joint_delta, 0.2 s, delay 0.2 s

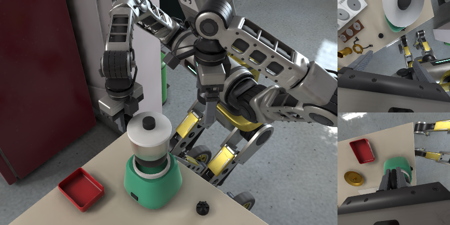R joints 138 -10 -119 63 -32 87 -48, 413 84 973, 0 -1 -100, -96 -29 0, 16. L joints 167 48 -115 101 -35 115 -154, 265 232 1107, 0 0 -100, -47 -88 0, 110. Torso joints 219. Base. Camera 624 630 1609, -38 -59 -72, -84 55 0

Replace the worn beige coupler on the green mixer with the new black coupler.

R551616487663497449507484 L499499500499499500499500
